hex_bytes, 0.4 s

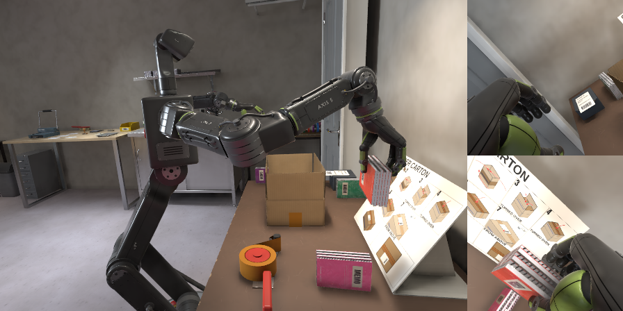R 339 221 668, -24 97 2, 96 24 -11, 30, tips 16 23 124, 23 69 126, 4 67 126, -12 65 122, -28 64 109. L 108 177 1445, 46 88 -7, -87 47 14, 47, tips 15 -16 124, 21 -77 126, 4 -78 125, -12 -78 121, -27 -80 109. Base. Camera 528, -2 23 97, 100 7 0

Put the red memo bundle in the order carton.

C6667685B78E7F67CCD6D8008008008008008008008008008008008008008008007FA7FE80580080080083D800800800800800800800800800800800800800800800800800800
